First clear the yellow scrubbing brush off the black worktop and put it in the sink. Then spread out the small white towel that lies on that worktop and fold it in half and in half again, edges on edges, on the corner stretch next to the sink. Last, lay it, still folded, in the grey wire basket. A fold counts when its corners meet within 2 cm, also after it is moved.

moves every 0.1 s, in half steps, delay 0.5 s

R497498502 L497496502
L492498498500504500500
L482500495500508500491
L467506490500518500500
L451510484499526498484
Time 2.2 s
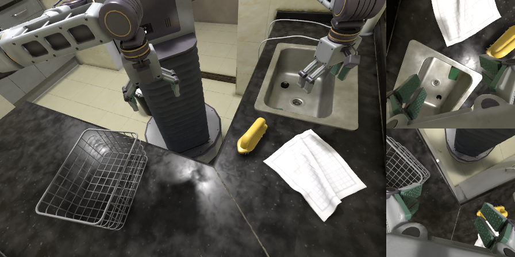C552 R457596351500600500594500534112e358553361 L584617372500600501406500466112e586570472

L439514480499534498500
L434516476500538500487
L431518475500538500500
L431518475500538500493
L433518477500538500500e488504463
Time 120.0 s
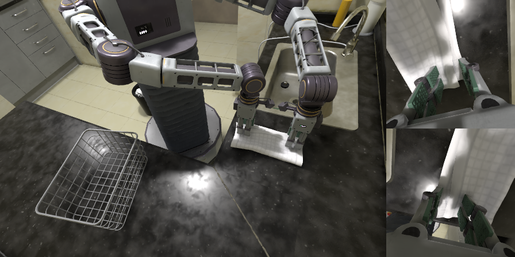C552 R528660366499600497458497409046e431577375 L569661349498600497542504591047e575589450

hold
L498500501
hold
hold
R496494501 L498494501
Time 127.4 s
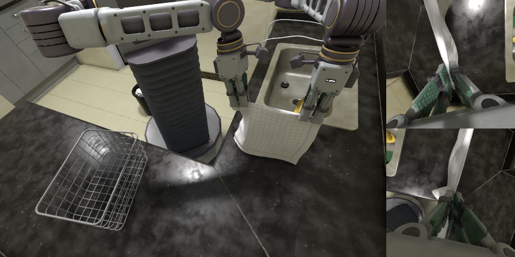C552 R516602346513594470456478413003e408543365 L559603328490597479538523589007e571569438

R478500455494502502500 L478500455491500501500
R489498483 L491498482
L496496498
hold
hold
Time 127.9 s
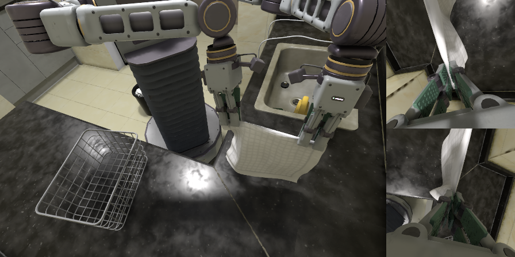C552 R507598323507592462453469417003e403542364 L549599304485595471540532586007e554565420

hold
L497498502
hold
hold
hold
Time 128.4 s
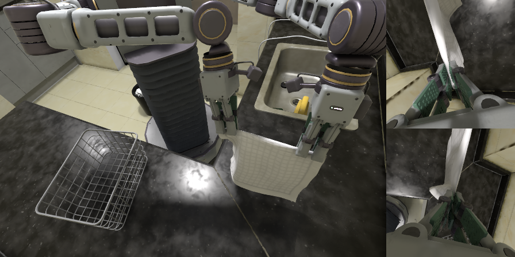C552 R506598321507591460453467418003e403542364 L548599302485594469539535585007e552565419

hold
hold
R497498502
hold
hold
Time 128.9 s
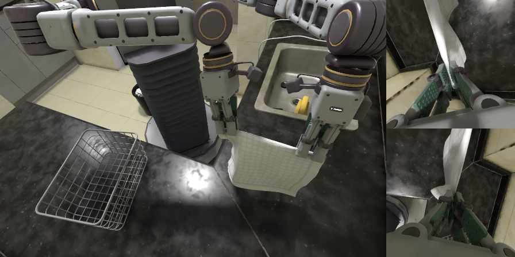C552 R506598321507591460453467418003e403542364 L548599302485594469539534585007e552565419

hold
hold
hold
hold
hold
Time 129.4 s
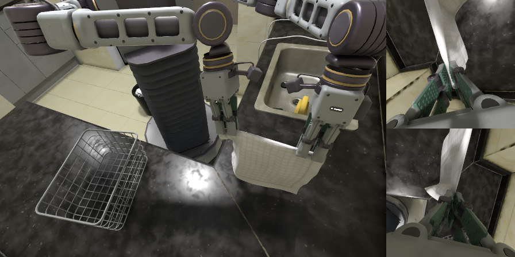C552 R506599321507591460453467418003e403542364 L548599302485594469539534585007e552565419

hold
hold
hold
hold
hold
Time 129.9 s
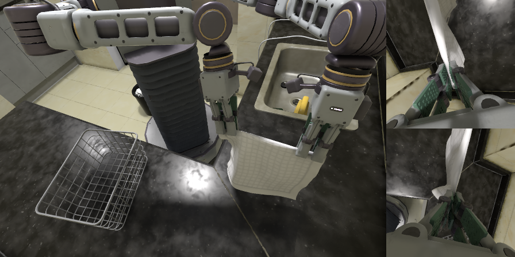C552 R506599321507591460453467418003e403542364 L548599302485594469539534585007e552565419

hold
hold
hold
hold
hold
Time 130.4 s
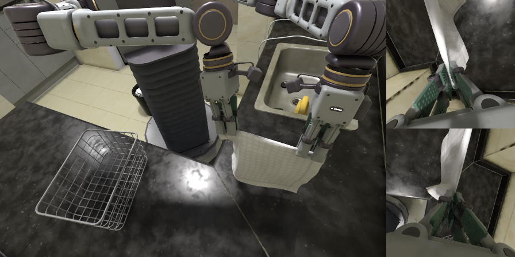C552 R506599321507591460453467418003e403542364 L548599302485594469539534585007e552565419

hold
hold
hold
hold
hold
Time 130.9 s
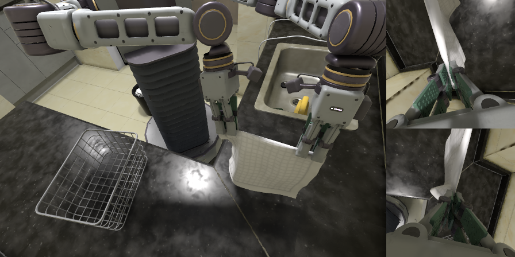C552 R506599321507591460453467418003e403542364 L548599302485594469539534585007e552565419

hold
hold
hold
hold
hold
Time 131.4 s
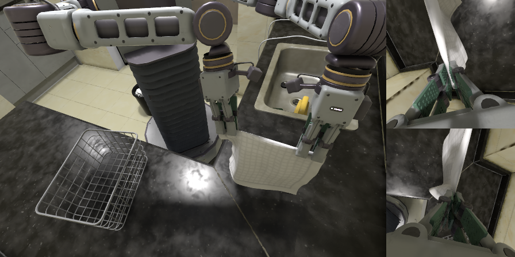C552 R506599321507591460453467418003e403542364 L548599302485594469539534585007e552565419

hold
hold
hold
hold
hold
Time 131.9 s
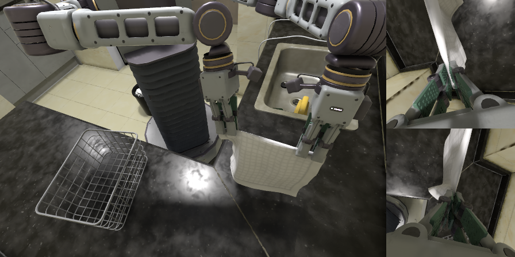C552 R506599321507591460453467418003e403542364 L548599302485594469539534585007e552565419

hold
hold
hold
hold
hold
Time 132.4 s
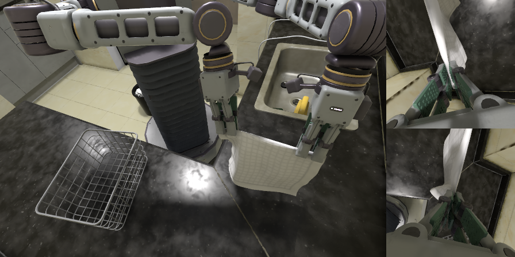C552 R506599321507591460453467418003e403542364 L548599302485594469539534585007e552565419

hold
hold
hold
hold
hold
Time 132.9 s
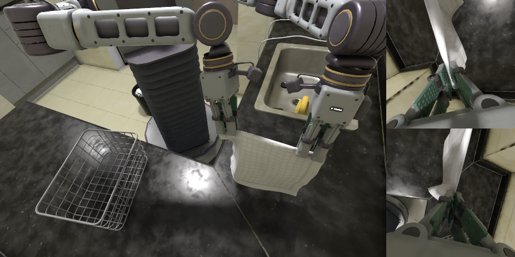C552 R506599321507591460453467418003e403542364 L548599302485594469539534585007e552565419

R494498494498502501500 L494498494
R491500489496502501500 L491502489497500499500
R492512491494502502500 L492512491494500502500
R496528501492502503500 L496526501492500503500
R507546522493502504500 L508544523492500503500
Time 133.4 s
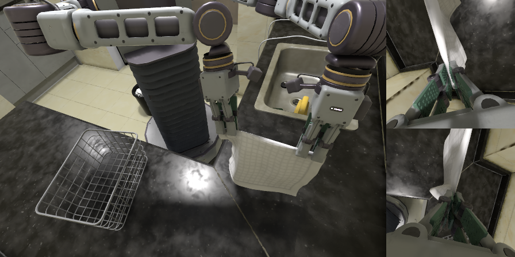C552 R506599321507591460453467418003e403542364 L548599302485594469539534585007e552565419

R517558544492502503500 L520556545492500503500e557546551
R525566560492502503500 L528568561493500504500e564550566
R529570570494502502500 L530572569495500503500e559548569
R528572572497502502500 L533574572497500502500
R528574572497500502500 L530574571497502502500
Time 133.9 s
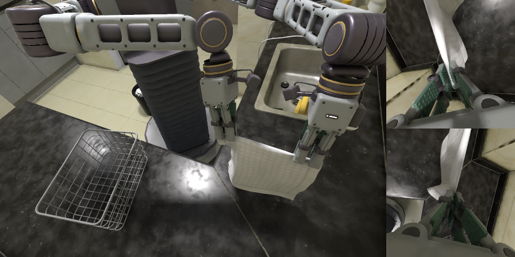C552 R505605321504590456453463420003e404544364 L547605301484592465539538584007e555570421

R527574571497500502500 L530576571497500502500
R527576571496500501500 L530576571497500502500
R527574571496502501500e557534525 L531574570497500502500
R527574571 L531574570
R528568568498500501500 L530572569498500501500
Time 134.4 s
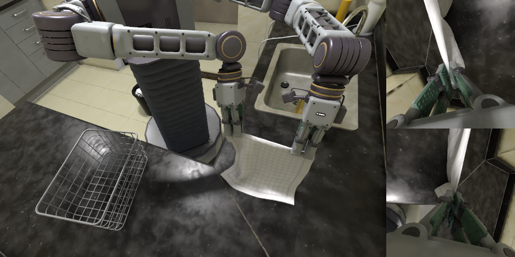C552 R513624338501587451452458423003e414550366 L555625318482590460538544582007e572582441

R526564566498500501500 L529566567
R524554563 L528554565e515504557
R523544561 L529546562
R521534558 L525536557
R519526555 L522528552
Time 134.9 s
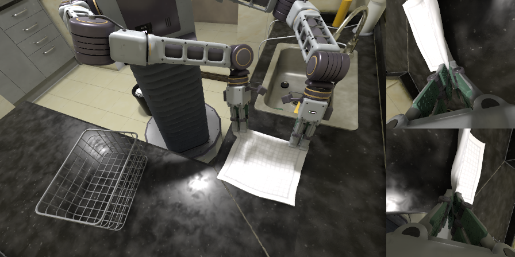C552 R522644355500586449452455424003e428559372 L564645336480589458537546580007e580590461

R516516547e528530525 L520516545
R515508541e519538519 L519510540
R510504530e510532512 L514502529
R505500518e509518511 L509500521
R501498509e504508507 L504496509
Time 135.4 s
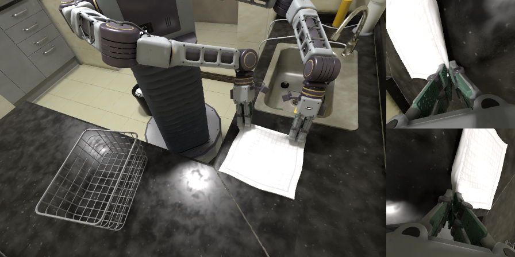C552 R529656371499586449452455425003e438567380 L570657351480588458537547580007e584590475

hold
hold
hold
hold
R497494499500500500523 L500496500497500499518
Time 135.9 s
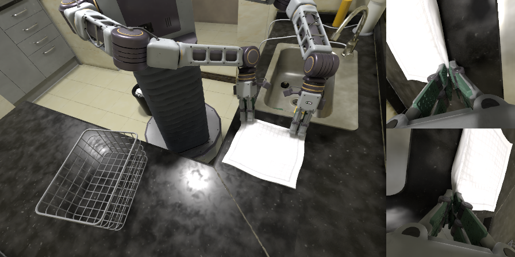C552 R532658377500586449452455425003e441572382 L574659358480588458537547580007e585588481

hold
hold
hold
hold
hold
R497496502 L499492503
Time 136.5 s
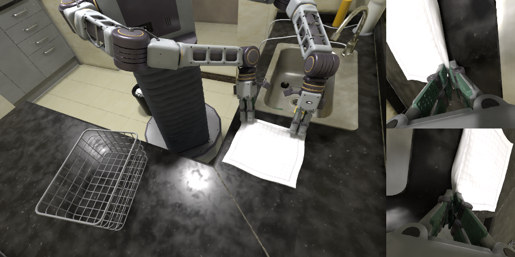C552 R532658378500586449452455424010e441572382 L574659358480588457537547580017e585588482

R496488505 L499486506
R497478509 L501476509502500499500
R496462512 L503462512
R494454509504500499504 L501452509506500498505
R491452494513498498500 L494452494513500494500
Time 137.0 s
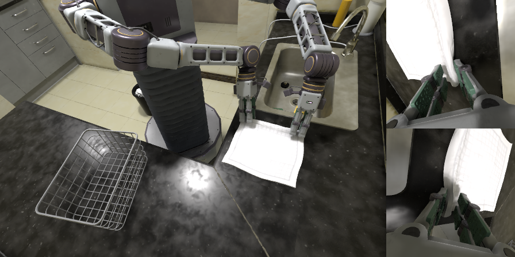C552 R532658378500586449453455425026e441572382 L574659358480588457537547580025e585588482

R487456473522496497509 L483456473518500491509
R483460452528494496500 L474462453526500488500
R478468433531494496505 L467468438527500487506
R471480423529496498500 L460478428525500486500
R467488416526498500506 L456486421520500487505
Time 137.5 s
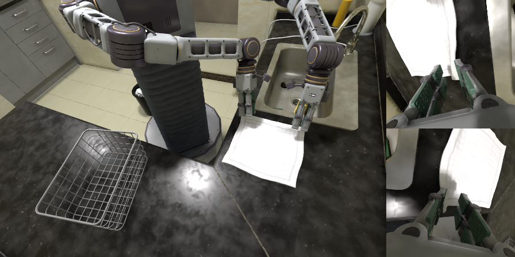C552 R531649379500588452453458423030e438568380 L575650359482590461538543582030e585586481

R462496413523498502500 L453494416517500486500e444494377
R461500411519498504505 L450500413513500487505e436480377
R461502415517500504500 L453500416511500488500e430472386
R464500419516500502505 L454498422510500489505e422478395
R467502428516500502500 L458500432508500490500e419478405
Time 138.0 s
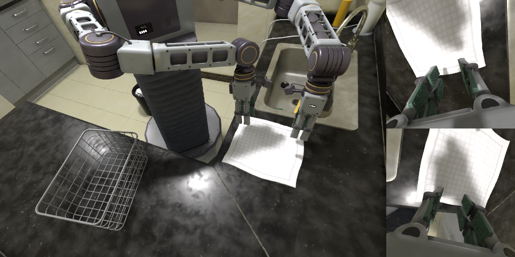C552 R525643362504597476455480413048e424568369 L567644343492598481541521589048e578587454

R471500438514500503500 L463500440506500491500
R474500445511500502500 L470498443506500491500
R479500454508500502500 L473500455506500494500
R484498465506500501500 L478500466504500495500
R489496483503500501500 L487500484
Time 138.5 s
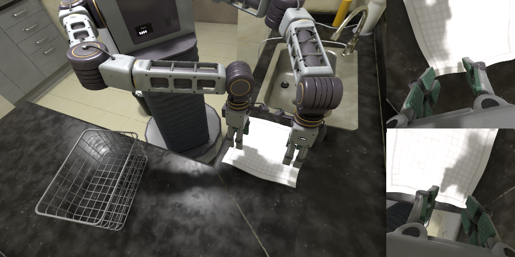C552 R516644340502600492456494410059e417572366 L555645322501600492543506590058e561581427

hold
L498496504
hold
R498498501500500500497 L498498504500500500497
R497508502 L498506504
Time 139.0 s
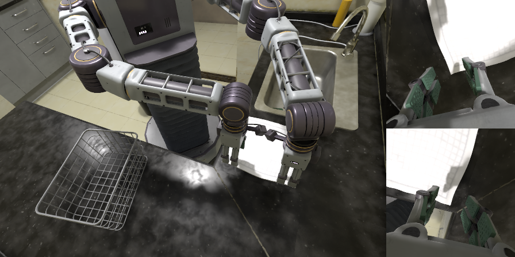C552 R511644329500600500457500410059e418574366 L550646310506600498543500590058e543578413

R495520503500500500486 L498516504500500500487
R496538505 L499536506
R497550507500498500491 L500550507500500500491
R495554508 L501552509
R494546506 L500544507
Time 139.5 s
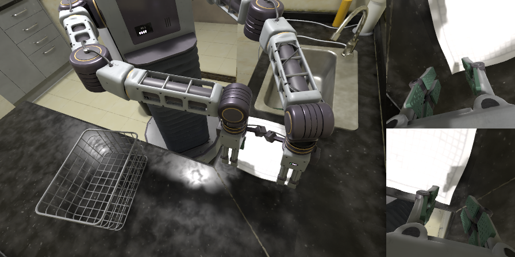C552 R511645329500600500456500410056e418574366 L550646310506600497543500590055e542579413

R496534505 L497532507
R498522504499500498500 L496520505
R497512502 L497512507
R497510502 L496506505
hold
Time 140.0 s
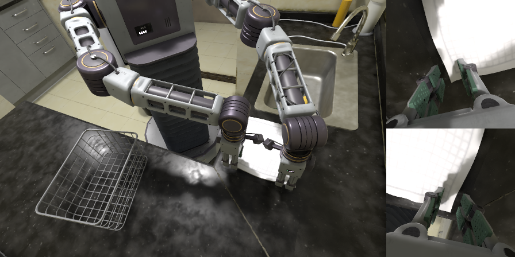C552 R511658330499600500457500410038e419580368 L550658311506600498543500590038e540584413

hold
L498506504
hold
hold
R497508502
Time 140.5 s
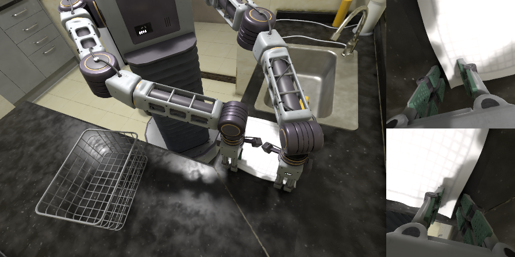C552 R511660330500600500457500410038e419581368 L550661311506600498543500590038e537585412

R497506502498500501461 L498504504497498499461
hold
hold
hold
hold
hold
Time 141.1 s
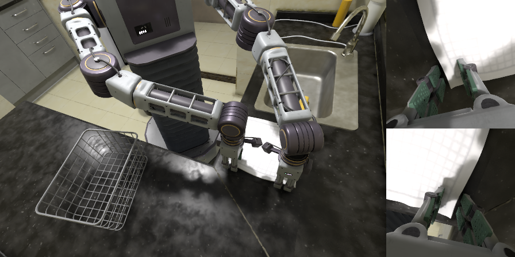C552 R511660330501600501457501410038e420581368 L550661311506600498543499590038e537585412

hold
hold
hold
R497496502 L499496506
R499488506497500502500 L499486510498500501500
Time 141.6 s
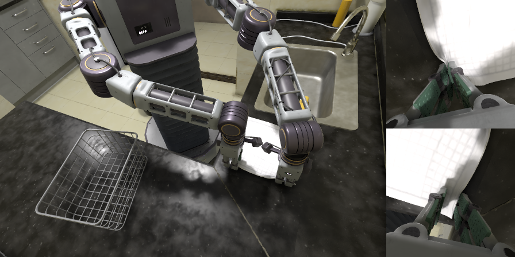C552 R511660331500600501457501410009e420582368 L550661312506600497542500591004e538586412

R502468513494500502500 L503468515494502502500
R504448521492500503500 L507448522492502503500e557482529
R509436528489502502500 L511436531491500504500
R511438536488502503500 L512434537490500507500
R516444542486500504500 L518442546488502508500
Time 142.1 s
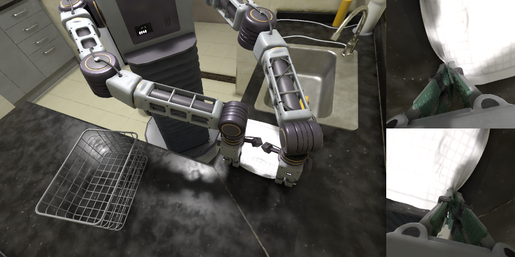C552 R511660330500600500457500410004e419581368 L550661312506600497542500591003e541586414

R519448552484500505500 L522446552486502507500
R522456560483500506500 L525456560484502508500
R526466569480502506500 L528468568480502510500e565526596
R529482574478502507500 L531482573479502511500e556544604
R530500576477500508500 L535500575479502511500e547540605
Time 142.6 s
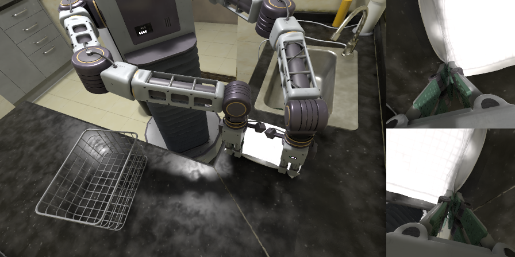C552 R514648337498600491457491410004e419572366 L553649318503599489543509590003e560582427

R528510568478500507500 L530508569480502510500
R518510550483500504500 L522510552486500507500
R508506531489500502500 L511504531492500505500
L503500512
hold
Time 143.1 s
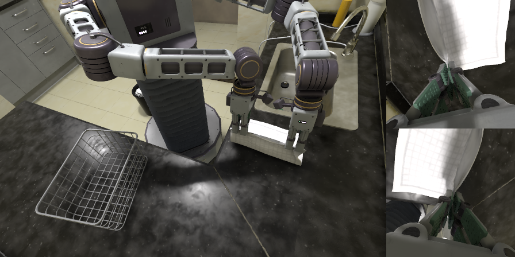C552 R521640354492596474457474414004e428566372 L561641335495596473543527586003e578587453

hold
hold
L497496502
R499500506 L498498504497500499500
R502506511498502501500 L501506509
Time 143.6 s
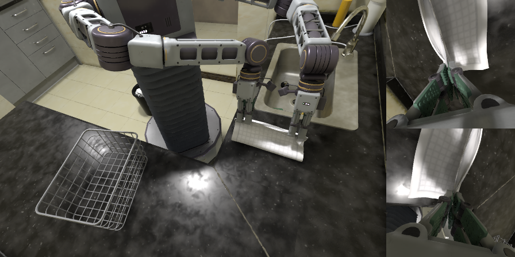C552 R525642363489593464458463417004e433566375 L565643344490593464542537583003e582588465

R509516521494502502500 L509518518494502502500
R516530532492504503500 L516532528492504503500
R520540542489504502500 L521540536492506505500
R522544545489504502500 L521542539492506505500
R518540538489504502500 L517538534491504504500
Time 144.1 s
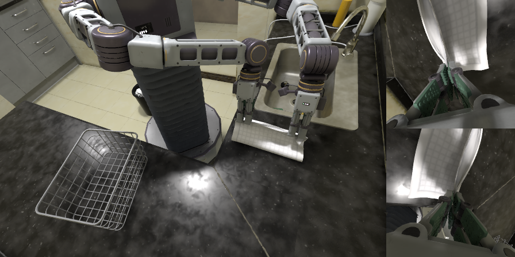C552 R526643363489593464458463417004e434566376 L565644345490593464542537583003e582588466

R512530530e524534532 L510532527
R506520520e509542518 L506522517
R500514512e502540511 L502514511
R499508506e504528509 L502504506
hold
